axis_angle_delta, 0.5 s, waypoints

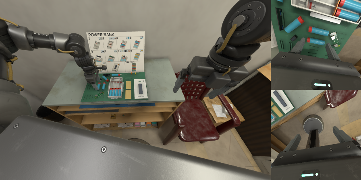R 337 -146 1171, 0 0 -100, 0 -100 0, 110. L 466 366 926, 0 0 -100, -97 -25 0, 71. Base. Camera 121 15 1431, 57 12 -81, 21 -98 0

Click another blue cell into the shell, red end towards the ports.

right position: 0.0 0.0 0.0
left position: -0.1 0.0 -0.9; rotation: -0.44 -0.85 0.29 0.1
base: 0.0 0.0 0.0
